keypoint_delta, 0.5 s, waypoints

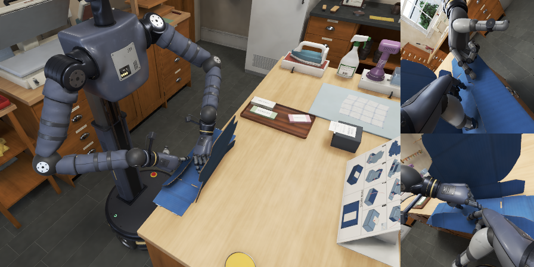R -112 864 807, 23 51 83, 88 25 -41, 69, tips 15 -12 123, 21 100 126, 6 44 74, -10 40 67, -22 39 59. L 2 903 787, 19 98 -10, 46 0 89, 52, tips 10 -3 125, 13 -95 126, 6 -44 71, -10 -41 64, -21 -40 58. Base. Camera 1799, -1 68 74, 100 1 0

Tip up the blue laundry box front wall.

R494505497497479511511485509t500500500i492519491m500500500r500500500l500500500 L504516504501500509495502497t506506499i501498500m500500500r500500500l500500500 B500500500
